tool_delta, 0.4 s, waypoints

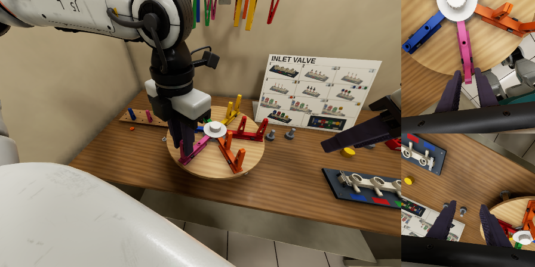R 292 209 175, 8 93 36, -99 12 -10, 50. L -45 278 221, 0 100 0, 76 0 -65, 28. Base. Head 28 46. Camera 443, 0 72 70, 100 0 0

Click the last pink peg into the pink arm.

R500500500 L505480439500500496500
